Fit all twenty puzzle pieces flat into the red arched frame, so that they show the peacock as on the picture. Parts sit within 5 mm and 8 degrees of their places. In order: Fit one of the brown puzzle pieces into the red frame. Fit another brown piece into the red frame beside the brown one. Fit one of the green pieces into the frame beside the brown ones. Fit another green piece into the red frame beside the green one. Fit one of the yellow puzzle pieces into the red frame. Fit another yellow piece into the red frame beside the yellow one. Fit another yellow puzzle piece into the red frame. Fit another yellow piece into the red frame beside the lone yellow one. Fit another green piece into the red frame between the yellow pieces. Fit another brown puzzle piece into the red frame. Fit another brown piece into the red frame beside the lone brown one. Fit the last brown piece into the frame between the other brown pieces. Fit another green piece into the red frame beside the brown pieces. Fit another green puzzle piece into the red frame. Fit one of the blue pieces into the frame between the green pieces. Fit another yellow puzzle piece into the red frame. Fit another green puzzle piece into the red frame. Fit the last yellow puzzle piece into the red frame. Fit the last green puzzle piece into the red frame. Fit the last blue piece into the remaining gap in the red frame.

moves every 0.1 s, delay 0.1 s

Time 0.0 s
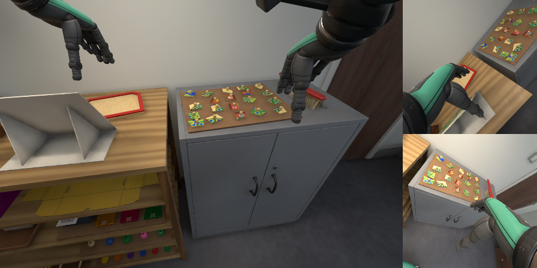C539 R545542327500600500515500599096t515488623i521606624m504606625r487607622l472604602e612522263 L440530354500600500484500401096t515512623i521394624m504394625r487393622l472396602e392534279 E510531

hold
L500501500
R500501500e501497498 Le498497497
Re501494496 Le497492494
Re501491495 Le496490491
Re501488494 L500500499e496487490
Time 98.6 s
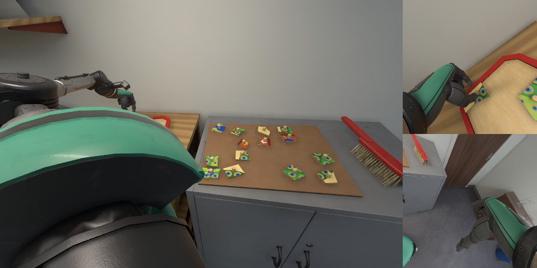C537 R602538200499600500586501552096t515488623i521606624m504606625r487607622l472604602e567533116 L418593427501600502479502402016t515474624i515433625m506455570r490459563l479460557e419528321 E560535

L551493490498506500500m500500502r500500502l500500502e500479495
L552498489499506500500m500500502r500500502
L553500489499507500500m500500502l500500501
L553500489500507500500
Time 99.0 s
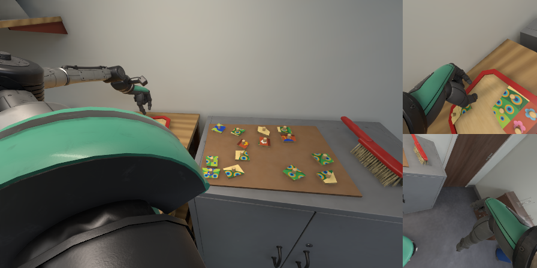C537 R602538200499600500586501552096t515488623i521606624m504606625r487607622l472604602e566533116 L440592422500600500470500405017t515475625i515432625m506455572r490459565l478460559e419520319 E560535

L553500489500506500500m500500501
L553499488500506499500m500501501
L553499488500507499500
L553500489500507500500m500501501
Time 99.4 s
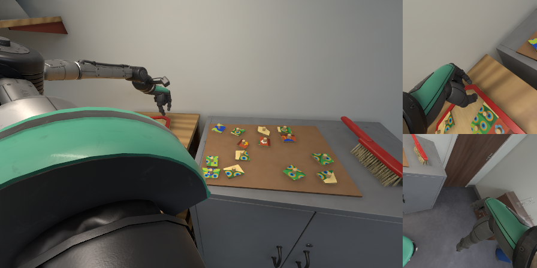C537 R602538200499600500586501552096t515488623i521606624m504606625r487607622l472604602e566533116 L463592417500600500461500408016t515475625i515432625m506456573r490459566l478461559e422516321 E560535

L553500489500507500500
L552500489500507500500
L553500489499506499500
L553500489500506499500
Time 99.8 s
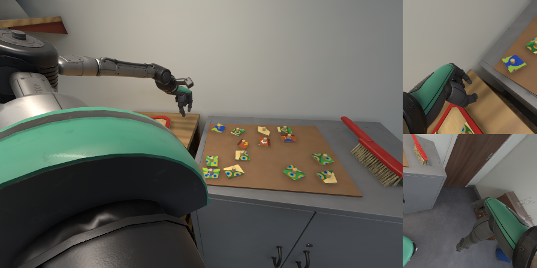C537 R602538200499600500586501552096t515488623i521606624m504606625r487607622l472604602e566533116 L486592412500600500452500412016t515475625i515432625m507457574r490459566l478461559e427516326 E560535

L553500488500507500500
L552500488500507500500
L552500488500507500500
L552500489500506500500
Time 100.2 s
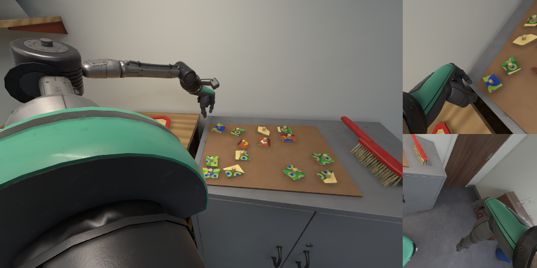C537 R602538200499600500586501552096t515488623i521606624m504606625r487607622l472604602e566533116 L509592407500600499443499418016t515475625i515432625m507457574r490459566l478461559e433522333 E560535

L552500489500506500500
L552500489500507499500
L553500489500507499500
L553500489500506500500
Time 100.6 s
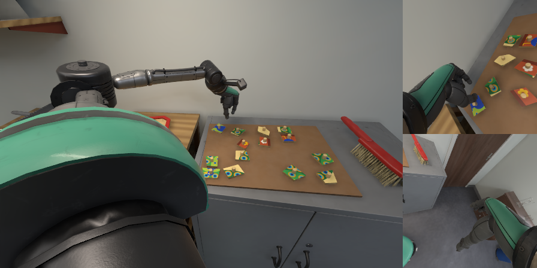C537 R602538200499600500586501552096t515488623i521606624m504606625r487607622l472604602e566533116 L533592402500600499435499424016t515475625i515432625m507457574r490459566l478461559e443535341 E560535

L552500489501506500500
L551501488501506500500
L549505489500506500500
L543510491500505500500
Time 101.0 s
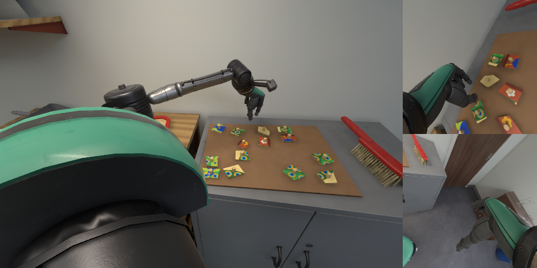C537 R602538200499600500586501552096t515488623i521606624m504606625r487607622l472604602e566533116 L555593398500600499429499430016t515475625i515432625m507457574r490459566l478461559e460550346 E560535

L525514494501503499500
L508516498501501499500
L500513500
L499509500
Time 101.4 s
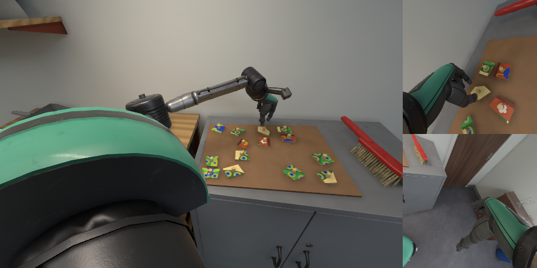C537 R602538200499600500586501552096t515488623i521606624m504606625r487607622l472604602e566533116 L562599396500600499427500432016t515475625i515432625m507457574r490459566l478461559e465555346 E560535

L499505500
L500503500
L500501500
hold
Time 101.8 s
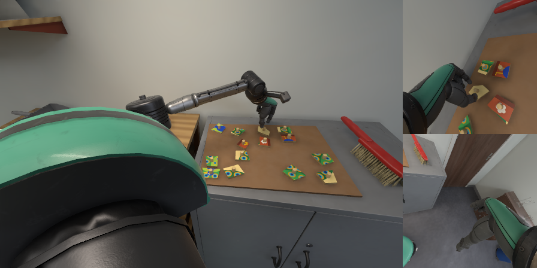C537 R602538200499600500586501552096t515488623i521606624m504606625r487607622l472604602e566533116 L562601396500600500427500432016t515475625i515432625m507457574r490459566l478461559e465555346 E560535

L499500500
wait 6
L500499500
hold
hold
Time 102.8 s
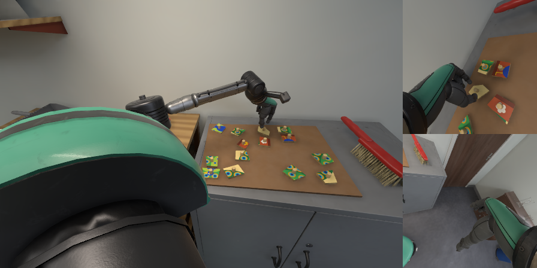C537 R602538200499600500586501552096t515488623i521606624m504606625r487607622l472604602e566533116 L562600396500600500427500432016t515475625i515432625m507457574r490459566l478461559e465555346 E560535

hold
L499507500t500494500i500505500e500498501
L499514501
L499514501t500494500i500505500
L500511500t500494500i500505500
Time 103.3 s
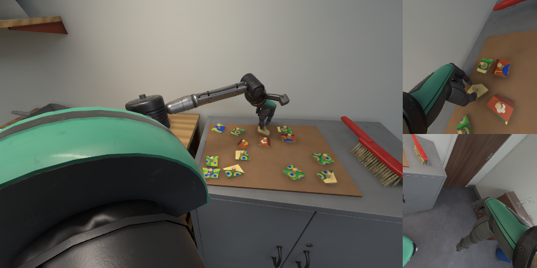C537 R602538200499600500586501552096t515488623i521606624m504606625r487607622l472604602e566533116 L561604397500600500427500432009t515470625i515436625m507457574r490459566l478461559e465555345 E560535

L500506499t500495500i500505500
Lt500495500i501505500
Lt500494500i501505500
Lt500496500i500501500
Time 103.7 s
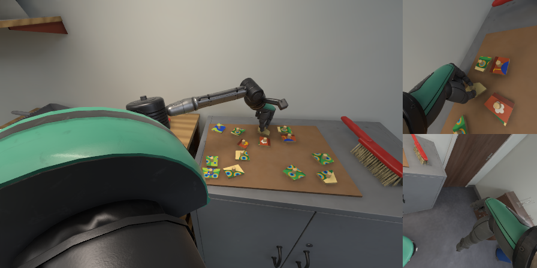C537 R602538200499600500586501552096t515488623i521606624m504606625r487607622l472604602e566533116 L561606396500600500427500432002t515465625i516440626m507457574r490459566l478461559e465556345 E560535

Lt501495498i501505498m500500499
Lt501494497i501507497m500500497r500500497l500500497
Lt501492497i501509497l501500497
Li501508498m500500497r500500497
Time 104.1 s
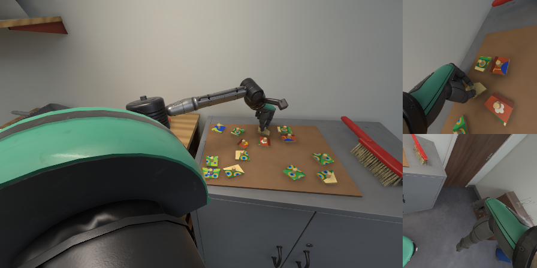C537 R602538200499600500586501552096t515488623i521606624m504606625r487607622l472604602e566533116 L561606396500600500427500432000t515464624i516441625m507457572r490459563l478461557e465556345 E560535

L500498500m500500497r500500497l501499498
L500492500i501507499m500500497l500500498
L499482501t500493499i501506499m500500497r500499498l500499498
L496470501m500500499
